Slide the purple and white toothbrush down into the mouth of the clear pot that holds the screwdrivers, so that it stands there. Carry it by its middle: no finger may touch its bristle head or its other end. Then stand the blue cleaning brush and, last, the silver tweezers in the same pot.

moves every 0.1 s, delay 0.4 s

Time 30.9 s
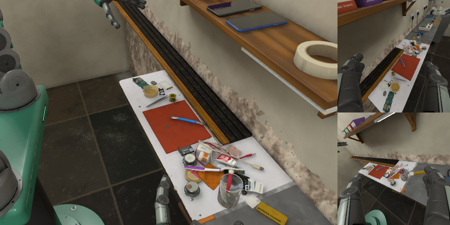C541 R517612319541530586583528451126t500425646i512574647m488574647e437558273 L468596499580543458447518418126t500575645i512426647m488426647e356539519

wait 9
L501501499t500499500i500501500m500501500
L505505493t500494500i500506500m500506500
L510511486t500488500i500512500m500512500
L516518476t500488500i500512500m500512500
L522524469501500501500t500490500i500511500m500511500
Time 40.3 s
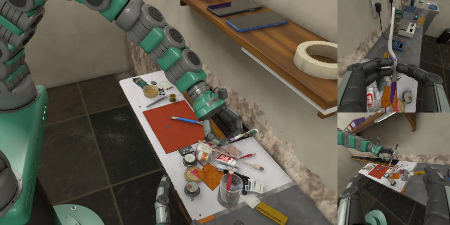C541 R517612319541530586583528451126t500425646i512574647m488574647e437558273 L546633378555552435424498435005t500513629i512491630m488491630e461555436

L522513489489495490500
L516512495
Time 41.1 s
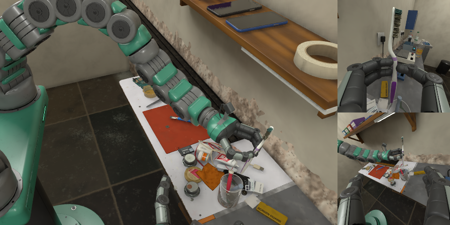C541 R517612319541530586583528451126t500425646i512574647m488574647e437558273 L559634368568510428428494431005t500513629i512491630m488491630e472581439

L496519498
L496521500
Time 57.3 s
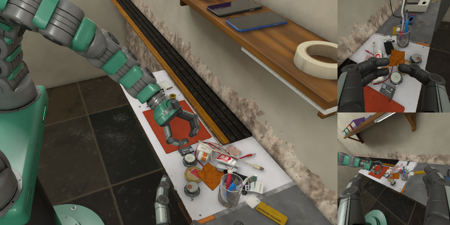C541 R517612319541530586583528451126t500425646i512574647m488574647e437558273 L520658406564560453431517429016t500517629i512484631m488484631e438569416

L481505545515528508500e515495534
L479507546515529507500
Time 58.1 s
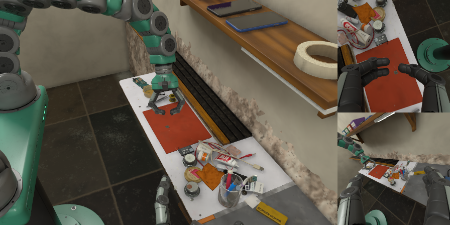C541 R517612319541530586583528451126t500425646i512574647m488574647e437558273 L501664442507591459400509503016t500517629i512484631m488484631e452561448

L479516543514528495500e493505491
L481516539512525495500e494505492
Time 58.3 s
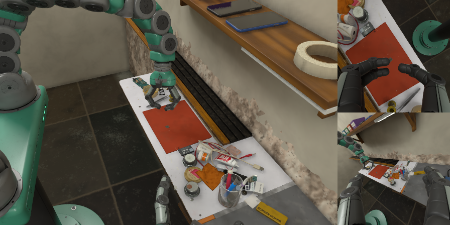C541 R517612319541530586583528451126t500425646i512574647m488574647e437558273 L496667452498595469404507526016t500517629i512484631m488484631e453561451

L484514532510520495500
L488512523507514496500
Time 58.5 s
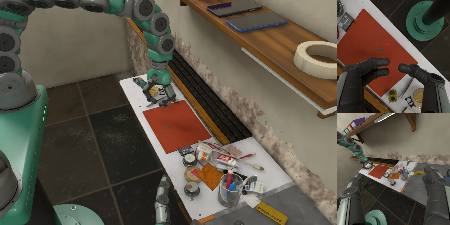C541 R517612319541530586583528451126t500425646i512574647m488574647e437558273 L492670462495598480412505547016t500517629i512484631m488484631e453561451

L495508514505508497500
L497504507
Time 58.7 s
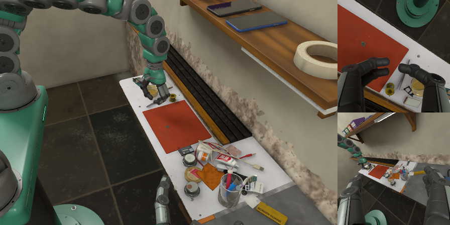C541 R517612319541530586583528451126t500425646i512574647m488574647e437558273 L487673471496599490423503564016t500517629i512484631m488484631e452562450

L499501502501501500500
hold
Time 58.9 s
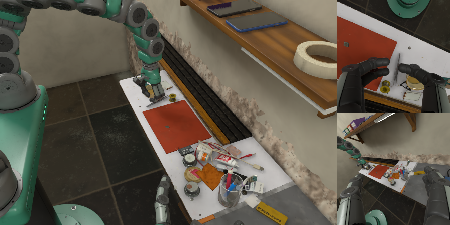C541 R517612319541530586583528451126t500425646i512574647m488574647e437558273 L484676478498600497433501574016t500517629i512484631m488484631e451563450

hold
L501508500
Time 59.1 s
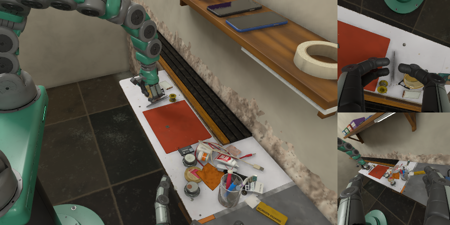C541 R517612319541530586583528451126t500425646i512574647m488574647e437558273 L483678481500600499436500577016t500517629i512484631m488484631e450564450

L502516500500499499500
L502519500500498499500
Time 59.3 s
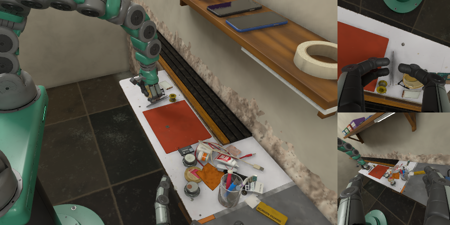C541 R517612319541530586583528451126t500425646i512574647m488574647e437558273 L483678481499600500437500578016t500517629i512484631m488484631e450564450

L501518499
L500515499
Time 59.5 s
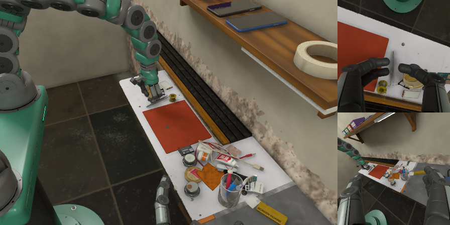C541 R517612319541530586583528451126t500425646i512574647m488574647e437558273 L483678481499600500437500577016t500517629i512484631m488484631e450564450

L500511500
hold
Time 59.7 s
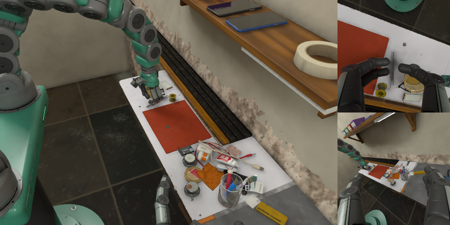C541 R517612319541530586583528451126t500425646i512574647m488574647e437558273 L484682481500600500436500577016t500517629i512484631m488484631e452566450

L500501500
L500501500i500499500
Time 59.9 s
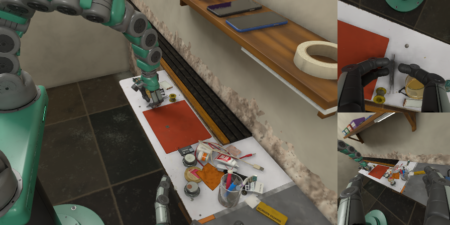C541 R517612319541530586583528451126t500425646i512574647m488574647e437558273 L484686481500600500435500576016t500517629i512484631m488484631e453569451

hold
Lt500497500i500502501m500503500
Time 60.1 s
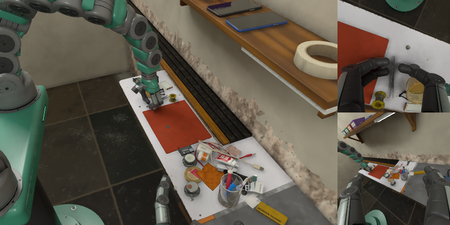C541 R517612319541530586583528451126t500425646i512574647m488574647e437558273 L484688481500600500435500576016t500517629i512485630m488484631e454570451

Lt500495500i500504501m500505500
Lm500505500
Lt500496500i500505500m500505500
Lt500497500i500505500m500505500
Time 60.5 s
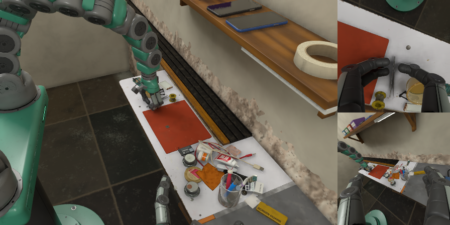C541 R517612319541530586583528451126t500425646i512574647m488574647e437558273 L484688481500600500435500576016t500517629i512485630m488484631e454570451

Lt500497500i500505500m500505500
Lt500497500i500505500m500505500
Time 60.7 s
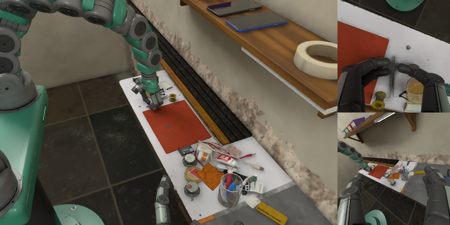C541 R517612319541530586583528451126t500425646i512574647m488574647e437558273 L484688481500600500435500576012t500515629i512486630m488486631e454570451

Lt500496500i500505500m500504500
Lt500500499i500500499m500501499
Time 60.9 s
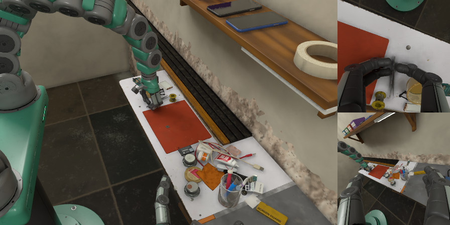C541 R517612319541530586583528451126t500425646i512574647m488574647e437558273 L484688481500600500435500576007t500513629i512488630m488489631e454570451

Lt500498497i500501498m500502498
Lt500496496i500502497m500503497
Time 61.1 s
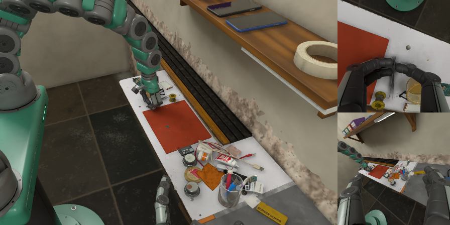C541 R517612319541530586583528451126t500425646i512574647m488574647e437558273 L484688481500600500435500576002t500511630i512491630m488492631e454571451

Li500503498
Lt500496498i500503499m500503498
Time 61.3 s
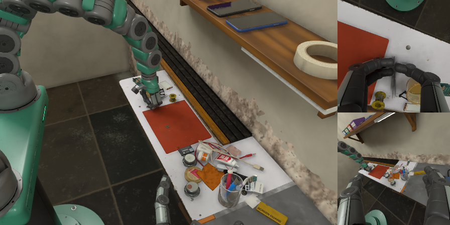C541 R517612319541530586583528451126t500425646i512574647m488574647e437558273 L484688481500600500435500576000t500510630i512493631m488493631e454570451

hold
hold
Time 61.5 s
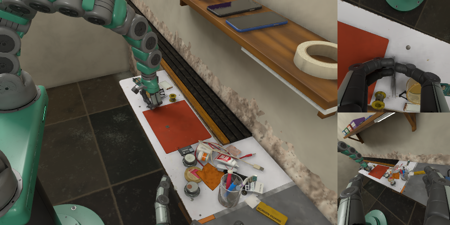C541 R517612319541530586583528451126t500425646i512574647m488574647e437558273 L484688481500600500435500576000t500510629i512493630m488493631e454571451

L499494498i500503499m500504499
L498486496
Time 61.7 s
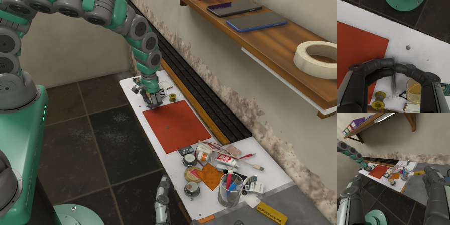C541 R517612319541530586583528451126t500425646i512574647m488574647e437558273 L484688481500600500435500576000t500510628i512493630m488494630e454571451

L498477492500498501500e490485490
L498470488500495501500e487481486
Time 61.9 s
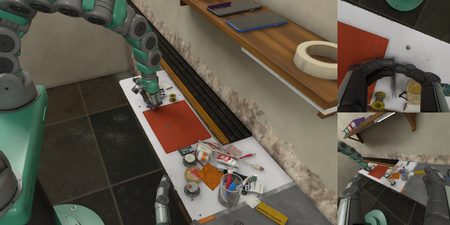C541 R517612319541530586583528451126t500425646i512574647m488574647e437558273 L484688481500600500435500576000t500510628i512493630m488494630e454571451

L499461482499490501500
L502454478498485502500
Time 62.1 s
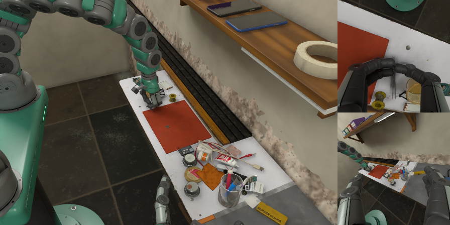C541 R517612319541530586583528451126t500425646i512574647m488574647e437558273 L483687481500600500435500576000t500510628i512493630m488494630e454570451

L506452474497480503500e486471490
L509453472495476503500e491470497
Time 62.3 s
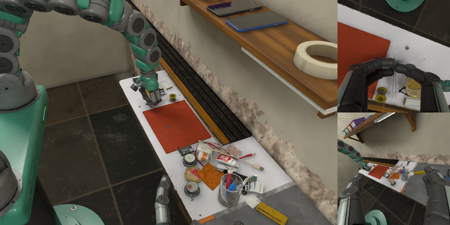C541 R517612319541530586583528451126t500425646i512574647m488574647e437558273 L483682479500600500435500576000t500510629i512493630m488494631e451567448

L515454470493474503500e494475501
L518457468492473504500e498480504
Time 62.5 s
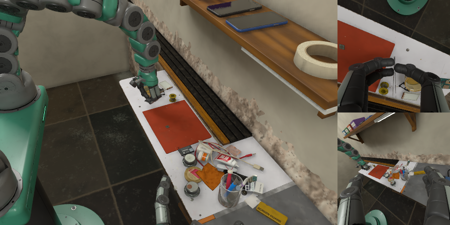C541 R517612319541530586583528451126t500425646i512574647m488574647e437558273 L483674475500600500429500571000t500510629i512493630m488494631e448562444

L520461467489472503500
L524464465487471502500
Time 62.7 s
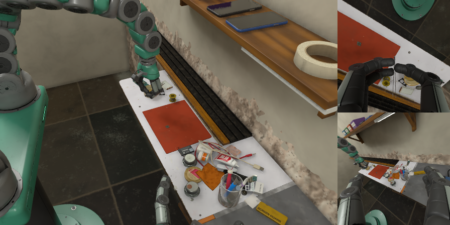C541 R517612319541530586583528451126t500425646i512574647m488574647e437558273 L484664470498600498420500560000t500510629i512493630m488494631e444556441

L527467464485472501500
R500500500 L529470464483473500500
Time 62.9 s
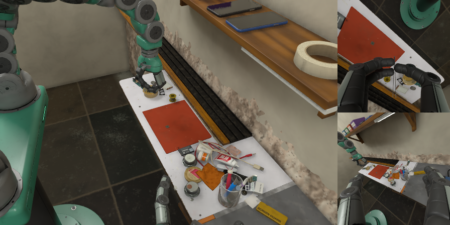C541 R517612319541530586583528451126t500425646i512574647m488574647e437558273 L487653463498600493410501544000t500510629i512493630m488494631e442551440

L530473462480474497500
L531476461478475495500
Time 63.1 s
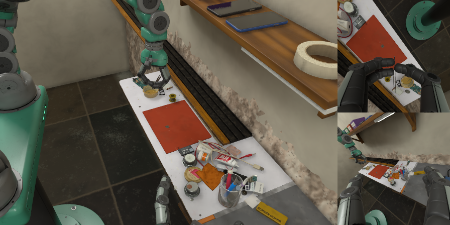C541 R517612319541530586583528451126t500425646i512574647m488574647e437558273 L491645456498599486403501524000t500510629i512494630m488494631e442546441

L532479461478478493500
L534482460477480490500e498493507
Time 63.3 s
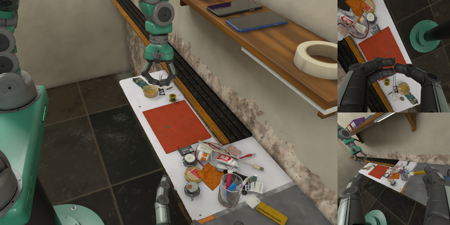C541 R517612319541530586583528451126t500425646i512574647m488574647e437558273 L497637448501597476400502504000t500510629i512494630m488494631e442543444

L535485459476481488500e499496508
L534488458476483486500i500504498m500504497e502502508
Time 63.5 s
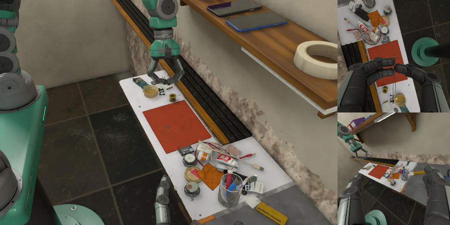C541 R517612319541530586583528451126t500425646i512574647m488574647e437558273 L503631439509593464401503484000t500510629i512494630m488494631e442540447

L535490458477486484500e507508510
L535495458478488484500
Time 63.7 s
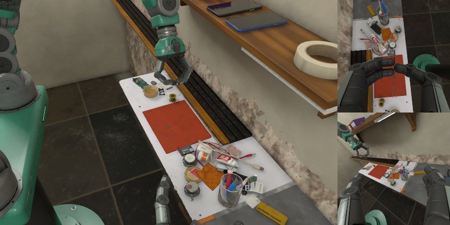C541 R517612319541530586583528451126t500425646i512574647m488574647e437558273 L510626430520586452405504468000t500510629i512494630m488494631e442539448

L535501458479490483500
L535505458481491483500
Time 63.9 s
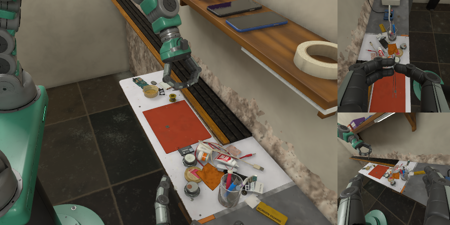C541 R517612319541530586583528451126t500425646i512574647m488574647e437558273 L518622421534574442411504454000t500510629i512494630m488494631e442538450

L535508457483492485500
L535512457486494487500
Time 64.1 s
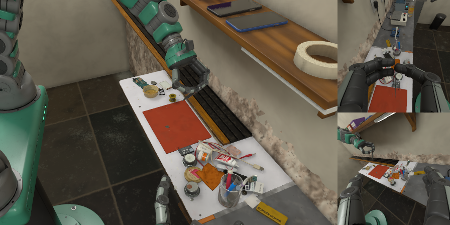C541 R517612319541530586583528451126t500425646i512574647m488574647e437558273 L526619412548558434417506445000t500510629i512494630m488494630e443539452

L534516457492496491500
L531521458497498496500
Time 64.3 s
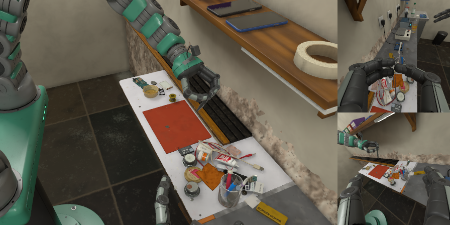C541 R517612319541530586583528451126t500425646i512574647m488574647e437558273 L534618403558541430422506438000t500510629i512494630m488494630e448545454

L523526462
L515527468
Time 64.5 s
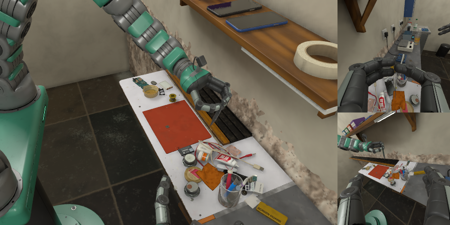C541 R517612319541530586583528451126t500425646i512574647m488574647e437558273 L542619393566525429426506433000t500510629i512494630m488494630e455554452

L508525478
L502519487
